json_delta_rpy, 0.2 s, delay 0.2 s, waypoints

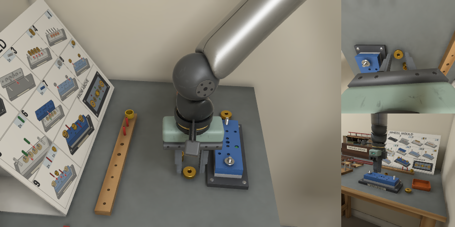R 544 -107 29, 0 0 -100, 100 9 0, 37. Base. Camera 546 321 532, 7 -76 -64, -100 -9 0

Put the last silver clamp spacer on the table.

{"arm": {"position": {"x": -48.9, "y": -3.7, "z": 48.0}, "rotation": {"roll": 0.1, "pitch": -0.2, "yaw": -39.8}, "grip": 0.27}, "base": {"forward": 0.0, "left": -0.1, "turn_left": 0.0}}
